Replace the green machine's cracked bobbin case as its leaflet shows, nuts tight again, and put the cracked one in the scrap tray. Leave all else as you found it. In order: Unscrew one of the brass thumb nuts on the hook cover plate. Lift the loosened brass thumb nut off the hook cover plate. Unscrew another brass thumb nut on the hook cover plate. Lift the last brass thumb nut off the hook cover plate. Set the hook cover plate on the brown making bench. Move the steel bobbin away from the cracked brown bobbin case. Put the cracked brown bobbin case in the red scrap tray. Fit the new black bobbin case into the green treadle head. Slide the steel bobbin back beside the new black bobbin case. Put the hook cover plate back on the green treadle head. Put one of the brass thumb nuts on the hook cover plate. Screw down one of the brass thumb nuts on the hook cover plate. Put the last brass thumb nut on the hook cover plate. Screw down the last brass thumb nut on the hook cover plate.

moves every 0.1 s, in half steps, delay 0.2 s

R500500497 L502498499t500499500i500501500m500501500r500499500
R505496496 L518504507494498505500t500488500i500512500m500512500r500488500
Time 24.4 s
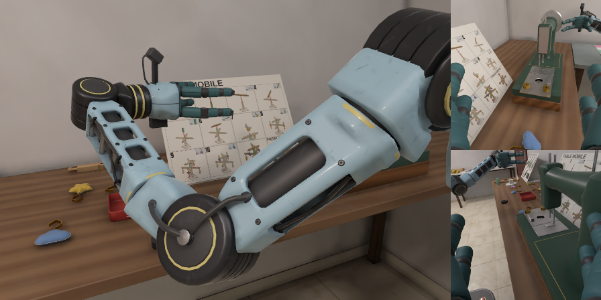C518 R643534453401507485486509599111t519434631i519566631m481566631r481434631e703554389 L491524413577507563563502422112t519566631i519434631m481434631r481566631e497549327

R508494494 L542512524484496512500
R514490492 L563518536476494518500t500489500i500511500m500511500r500489500
R516490491 L571520540474492522500t500489500i500511500m500511500r500489500
R519490491 L570520538475492520500t500489500i500511500m500511500r500489500
R517490490 L566518533477492519500t500489500i500511500m500511500r500489500
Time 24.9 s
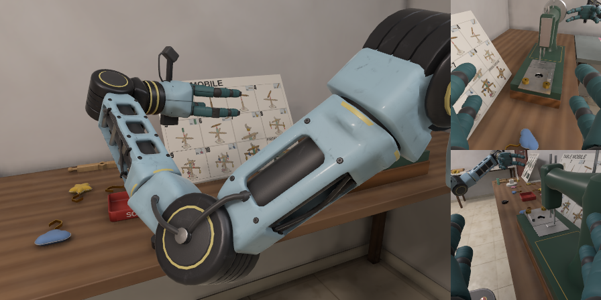C518 R644533452401507485486509599111t519434631i519566631m481566631r481434631e704553388 L499527418575520563565499424089t519552631i519447631m481447631r481553631e496549326

R517488490 L562516531480492517500t500489500i500511500m500511500r500489500
R517488490 L557514528480492517500t500489500i500511500m500511500r500489500
R517488490 L556512526482492516500t500489500i500511500m500511500r500489500
R517488490 L554512523483490515500t500488500i500511500m500511500r500489500
R517488490 L554512520483490515500t500489500i500512500m500512500r500488500
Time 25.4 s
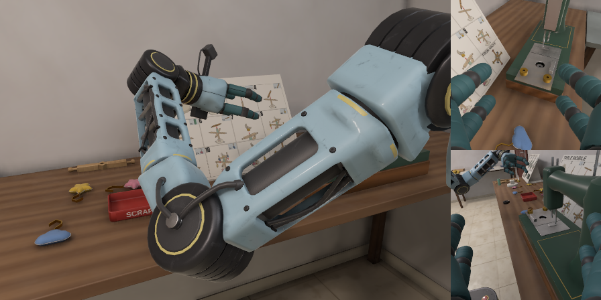C518 R648531451401507485486509599111t519434631i519566631m481566631r481434631e705553387 L511531425568538563569496428055t519535631i519463632m481463632r481537632e494546326

R516488491 L553512518483492515500t500494500i500511500m500511500r500489500
R516488491 L553512518483492515500t500496500i500506500m500506500r500494500
R516490491 L555512517485492513500t500498499i500502499m500502499r500498499
R517490490 L555512517485490513500t500493499i500508498m500508498r500492498
R517488490 L557512518483490515500t500499500i500502500m500502500r500498500
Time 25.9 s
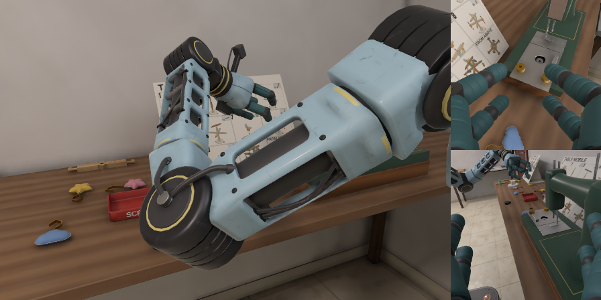C518 R651529449401507485486509599111t519434631i519566631m481566631r481434631e706552386 L522534429560552561574495433033t519524631i519475631m481475631r481525631e492543329

R517488490 L559512516485490516500i500501500m500501500r500499500
R517488490 L560514518485490516500
R517488490 L562514517485488516500
R516488488 L563512518485488516500
R515488489 L565512517485488516500
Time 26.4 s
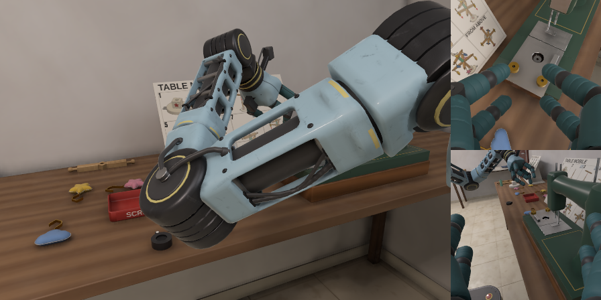C518 R654527448401507485486509599111t519434631i519566631m481566631r481434631e707552385 L533537433549565558579496439030t519523631i519477631m481477631r481523631e491541337

R516488491 L565512517485488516500
R516488491 L563514516485488516500
R517488490 L562514517485488516500
R513492491 L549510514489490513500
L530504508494494509500
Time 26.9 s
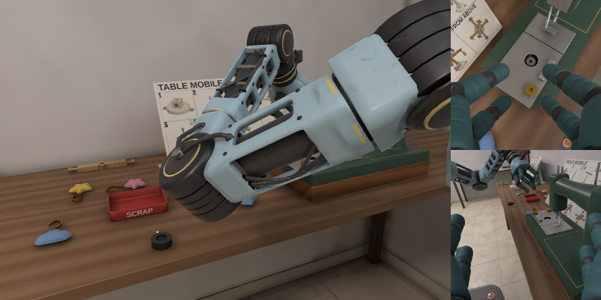C518 R658524446401507485486509599111t519434631i519566631m481566631r481434631e708551384 L546540437536576554584498446030t519523631i519477631m481477631r481523631e495540351

hold
hold
hold
hold
R500498497
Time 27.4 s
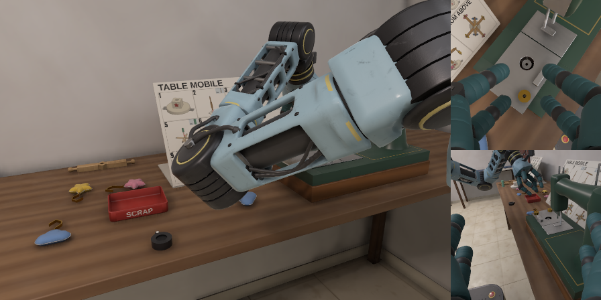C518 R659524446401507485486509599111t519434631i519566631m481566631r481434631e708551384 L550541438532579553586500448030t519523631i519477631m481477631r481523631e497539356

hold
L499500496
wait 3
L493504500504528522500
L488510501507556544500
R499498498 L484512505512578561500
L485512506513588565500
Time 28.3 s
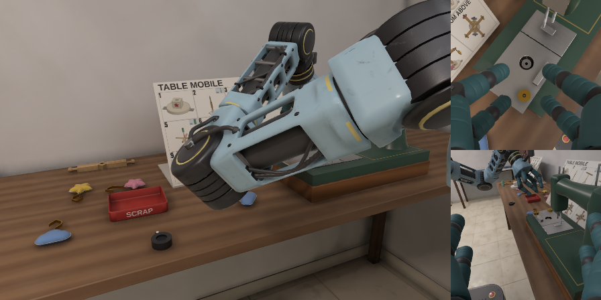C518 R659524446401507485486509599111t519434631i519566631m481566631r481434631e708551384 L549542438531580551582505443030t519523631i519477631m481477631r481523631e496538356

L489510508512592568500
L491510509511594566500
L493510510513594565500
L495510511513596562500
L497512510512598561500
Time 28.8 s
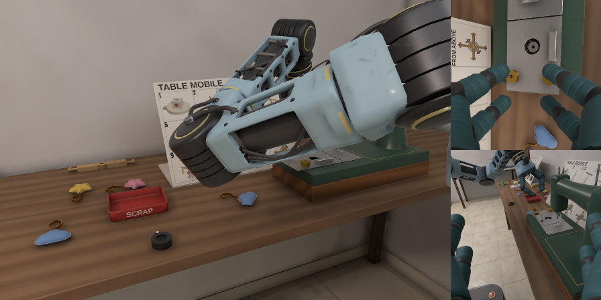C518 R659524446401507485486509599111t519434631i519566631m481566631r481434631e708551384 L547545440521588542524537410030t519523631i519477631m481477631r481523631e496531362

L501512509512598558500
L504512509511600556500
L508512507512602553500
L509514506511602549500
L510516503510604547500
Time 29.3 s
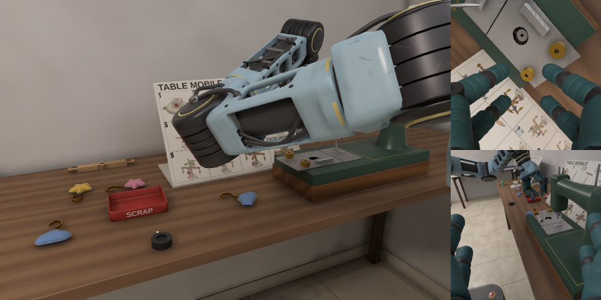C518 R659524446401507485486509599111t519434631i519566631m481566631r481434631e708551384 L547547442512591539448539424030t519523631i519477631m481477631r481523631e496526366

L511516502509604543500
L512518499509606540500
L513518498509608536500
L512520496506610532500
L511520495504610529500
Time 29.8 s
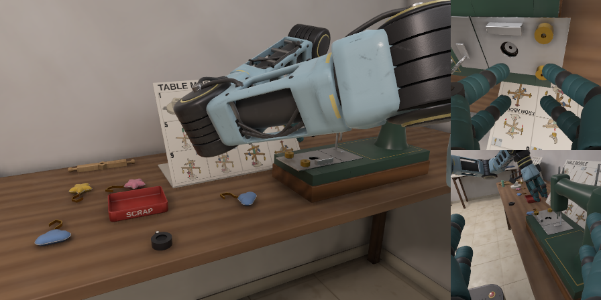C518 R659524446401507485486509599111t519434631i519566631m481566631r481434631e708551384 L549551443511592537403518483030t519523631i519477631m481477631r481523631e496524367

L511522492503610525500
L512522489501612522500
L509522486501612519500
L507522485499612516500e507490512
L505522484497612512500
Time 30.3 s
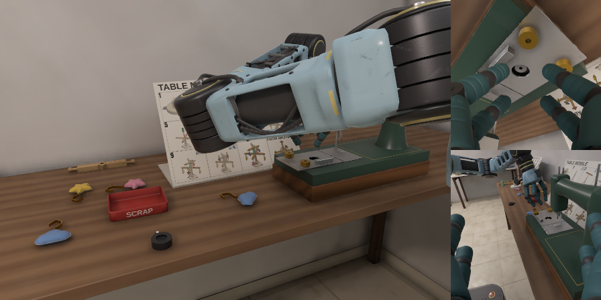C518 R659524446401507485486509599111t519434631i519566631m481566631r481434631e708551384 L552555442519594528417500556030t519523631i519477631m481477631r481523631e496523368

L503522483493614508500
L501520484492608506500
L501516487492580503500
hold
hold
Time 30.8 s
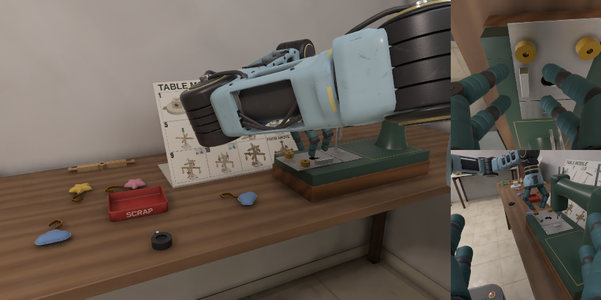C518 R659524446401507485486509599111t519434631i519566631m481566631r481434631e708551384 L553560439526596507479499598030t519523631i519477631m481477631r481523631e499522372

hold
hold
L499498498
L499504498
L499516498
L499526498
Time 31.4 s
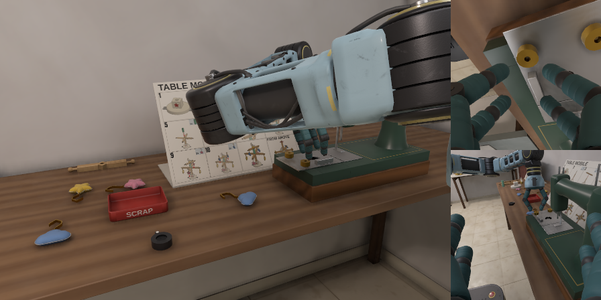C518 R659524446401507485486509599111t519434631i519566631m481566631r481434631e708551384 L553561438526597502492500600030t519523631i519477631m481477631r481523631e500522372

L499530498
L499526498t500494500i500505500m500505500r500495500
L499518498
L499510498t500494500
Lt500495500i500505500m500505500r500495500
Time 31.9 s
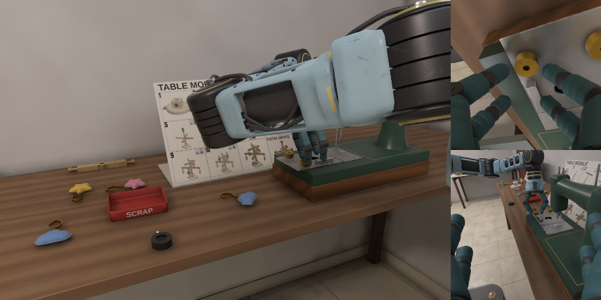C518 R659524446401507485486509599111t519434631i519566631m481566631r481434631e708551384 L553565438526597502492500600026t519521631i519478631m481478631r481522631e500524372

Lt500499500i500505500m500505500r500495500
Lt500495498i500507498m500506498r500494498
Lt500490496i500514495m500512495r500488495
Lt500486494i500518492m500516493r500484493
L499500498500492500500i500518492
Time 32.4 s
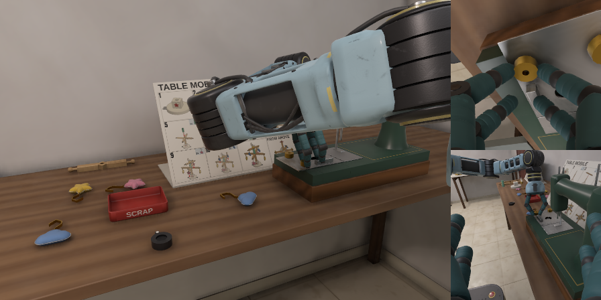C518 R659524446401507485486509599111t519434631i519566631m481566631r481434631e708551384 L553566438526597502492500600018t519517631i519483631m481486630r481514630e500524372

L498500504500452500500t500486495i500519492m500509496r500491496
L496498508500406500500
L493498510500370500500
L488498511502354499500
L485498511502348499500e495504494
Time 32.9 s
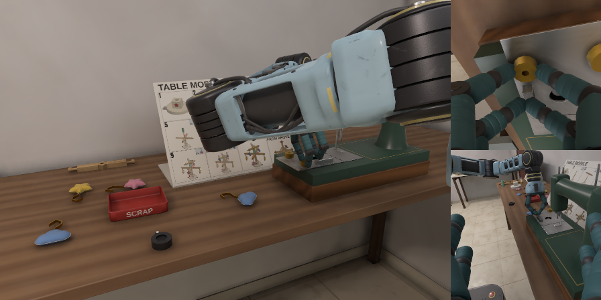C518 R659524446401507485486509599111t519434631i519566631m481566631r481434631e708551384 L552567440524597509463500593016t518516631i519483631m481494627r481506627e499525370

L483498507502346499500
L482498503502344499500
L480500500500344500500t500487495m500506497r500494497
L482500496500344500500
L482500493500342500500t500488496i500518493m500505498r500495498
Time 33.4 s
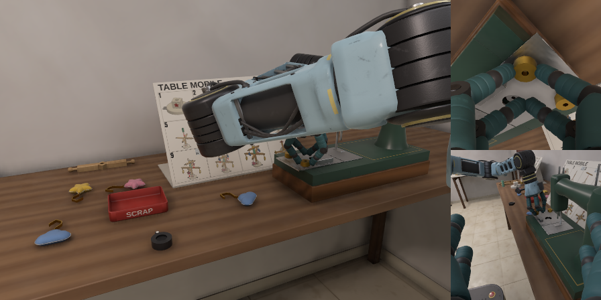C518 R659524446401507485486509599111t519434631i519566631m481566631r481434631e708551384 L549566442504597525401500514016t518515631i519483631m481494627r481506627e500526370

L485498489501342502500e539504536
L487498485501344502500e532474541
L490498483501344502500i500517493e521438542
L491498481501344502500e516412543
L495498479501344502500t500489496i500516494m500503499r500497499e517416537
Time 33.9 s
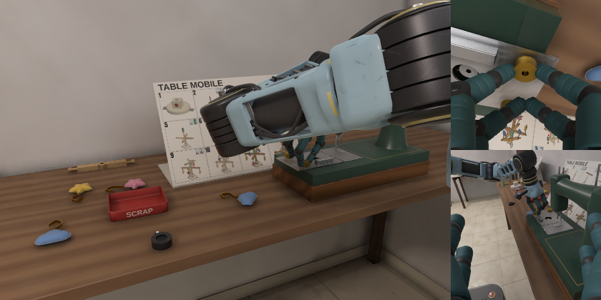C518 R659524446401507485486509599111t519434631i519566631m481566631r481434631e708551384 L545566440479597515441500420016t518516631i519483631m481494627r481506627e506524377

L497498480500344500500t501490496i500515494e521432532
L501498482500342500500e518452521
L506498481500342500500m500503499r500497499e519468519
L508498484501344502500e513484511
L512498486501344502500i500516494m500504498r500496498e505498504
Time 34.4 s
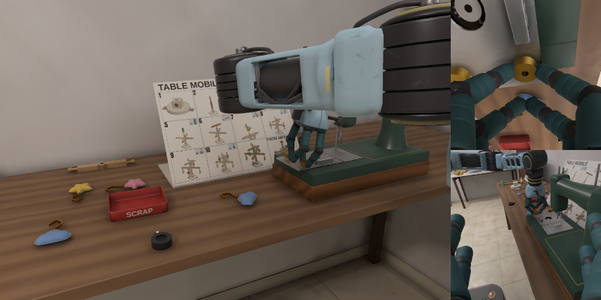C518 R659524446401507485486509599111t519434631i519566631m481566631r481434631e708551384 L545566436477597489543499410017t519516631i519483631m481493627r481507627e510511383

L515500489500344500500t500489496i500517494m500505498r500495498e495506496
L515498494500344500500
L516498498500344500500i500517493
L516498501500352500500t500491497i500513495m500504498r500496498
L510498500500392500500t500497499i500504498m500501499r500499499
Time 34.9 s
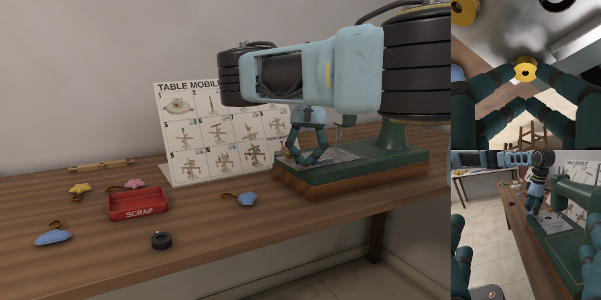C518 R659524446401507485486509599111t519434631i519566631m481566631r481434631e708551384 L549566434499597474600500495017t519516631i519483631m481494628r481506628e508512382

L504496499500438500500t500501500i500499500m500499500r500501500
Lt500503500i500497500m500497500r500503500
L498494497500500500500t500505500i500495500m500495500r500505500
L494494495500546500500t500505500i500493500m500489502r500511502
L488494494500594500500t500504500i500497500m500489503r500511503e521484519
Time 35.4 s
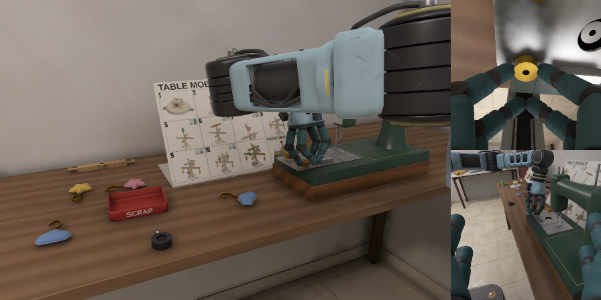C518 R659524446401507485486509599111t519434631i519566631m481566631r481434631e708551384 L551566435513597478586500550022t519519631i519481631m481492628r481508628e506514380

L485494496500630500500t500501500m500490503r500510503e525478521
L483492497500646500500e524478520
L483492500500652500500m500496501r500504501e518482514
L482496503500654500500e509478509
L483498507500656500500
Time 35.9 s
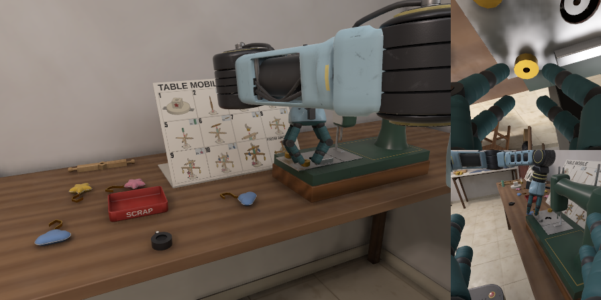C518 R659524446401507485486509599111t519434631i519566631m481566631r481434631e708551384 L548565434496597475599500483029t519523631i519477631m481480631r481520631e509511383

L485498511500656500500m500499500r500501500
L489498515498656501500
L493498515498656501500
L497498517498656501500e473480480
L500498517500656500500
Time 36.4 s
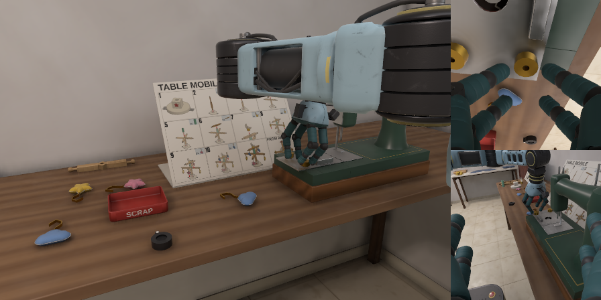C518 R659524446401507485486509599111t519434631i519566631m481566631r481434631e708551384 L545565437476597492532500405029t519522631i519477631m481478631r481522631e508507383

L503500515500656500500
L509500513500656500500
L513498511500656500500e462494465
L513498508500656500500e464496464
L515498504502654499500e468498466
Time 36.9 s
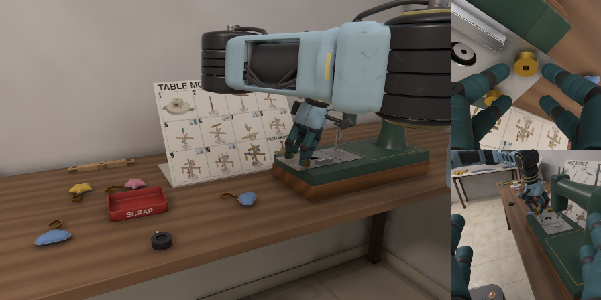C518 R659524446401507485486509599111t519434631i519566631m481566631r481434631e708551384 L546565441483597519424500435029t519522631i519477631m481478631r481522631e501505377

L516500501502654499500e469502468
L518502497502656499500
L517502493502656499500
L515504489502656499500
L512504486502656499500t500495500i500505500m500505500r500495500
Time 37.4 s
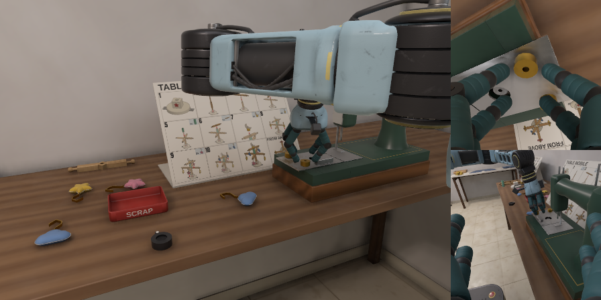C518 R659524446401507485486509599111t519434631i519566631m481566631r481434631e708551384 L550565442506597524403500526029t519522631i519477631m481478631r481522631e496506371

L511506485502656499500e509516509
L507506482502648499500t500495500e516508518
L505504486502608499500t500495500i500505500m500505500r500495500e516504518
L503502490502562499500t500499500i500501500m500501500r500499500
Lt500494498i500508498m500507498r500493498
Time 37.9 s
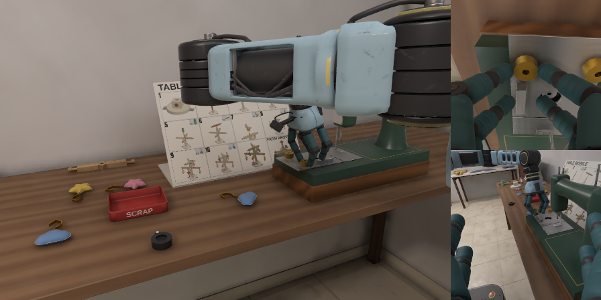C518 R659524446401507485486509599111t519434631i519566631m481566631r481434631e708551384 L552566439525597506474500597020t519518631i519481631m481482631r481518631e497508372

Lt500490496i500515494m500513495r500487495
Lt500487494i500520491m500517492r500483492
Li500519492m500513494r500487494
Lt499486495i500520492m500509496r500491496
L497498500500476500500
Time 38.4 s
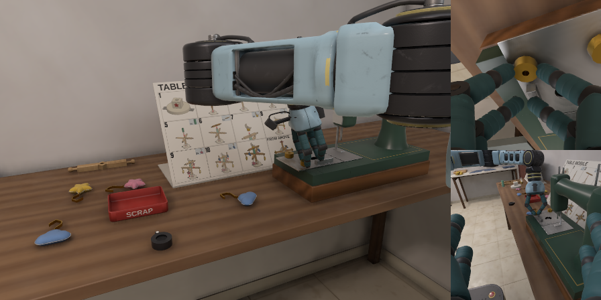C518 R659524446401507485486509599111t519434631i519566631m481566631r481434631e708551384 L553566439526597502492500600017t519516631i519483631m481494627r481506627e497509373

L496498505500430500500
L494498509500386500500
L491498511500360500500
L488498511502348499500e491482491
Re503496500 L486498508502346499500e501482502
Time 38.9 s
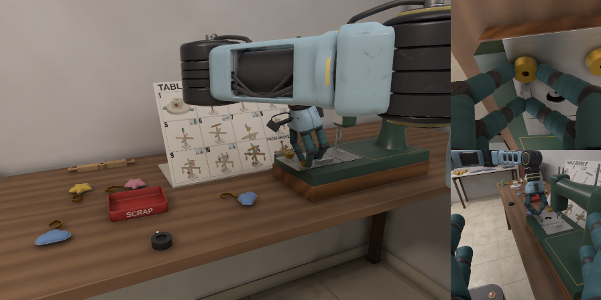C518 R659524446401507485486509599111t519434631i519566631m481566631r481434631e708551384 L552566440521597514446500584017t518516631i519483631m481494627r481506627e496508371

L485498506502344499500
L482498503502344499500t501488495i500518493m500507497r500493497
L482498499502344499500
L482498496500344500500m500506497r500494497e529494533
L481498491500342500500
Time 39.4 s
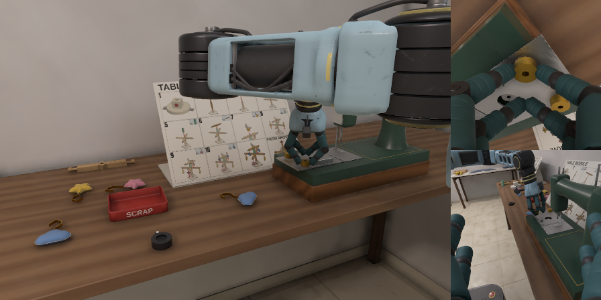C518 R659524446401507485486509599111t519434631i519566631m481566631r481434631e708551384 L549566442501597525400500504017t518516631i519483631m481494627r481506627e497506372

L483498487501342502500i499518493
L487498485501342502500i499519493m500507497r500493497
L490498483501344502500e540510535
L493498480500344500500e537508530
L497498480500344500500e534510527
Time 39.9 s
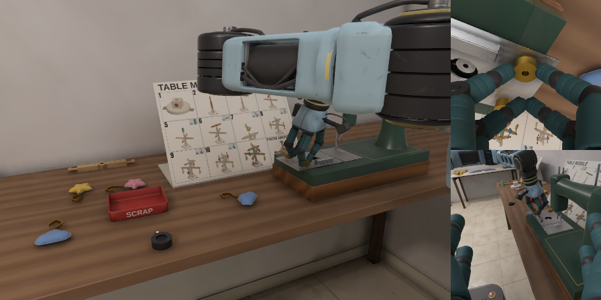C518 R659524446401507485486509599111t519434631i519566631m481566631r481434631e708551384 L545566440478597513450500414017t519516631i519483631m481494627r481506627e504507380

L502498479500344500500e532516524
L505498479501344502500e526520518
L509498481501344502500e519520513
L511498485500344500500e509518506
L513498488500344500500e502518499
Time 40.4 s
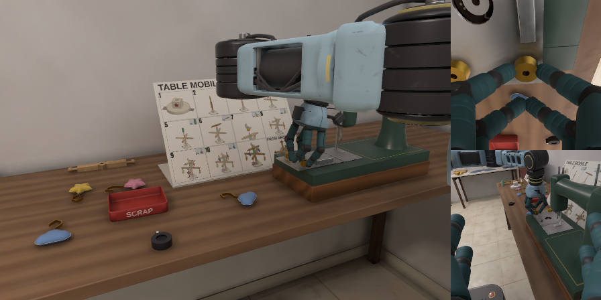C518 R659524446401507485486509599111t519434631i519566631m481566631r481434631e708550384 L546566436480597484561500421017t519516631i519483631m481494627r481506627e510509384

L516498491500344500500e492518493
L516498495498344501500e486514488
L516500498500344500500
L513498501499370498500t500494498i500509497m500503499r500497499
L507496500499416498500t500501500i500501500m500499500r500500499
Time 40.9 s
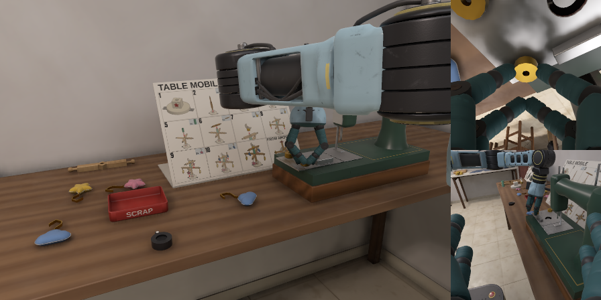C518 R659524446401507485486509599111t519434631i519566631m481566631r481434631e708551384 L549566434501597474600500506017t519516631i519483631m481494627r481506627e508513382

Lt500502500i500498500m500498500r500502500
L502494499500484500500t500504500i500496500m500496500r500504500
L498494497500522500500t500505500i500494500m500491502r500510502
L491494494500570500500t500505500m500489503r500511503
L485494493500614500500t500502500i500498500m500489503r500511503
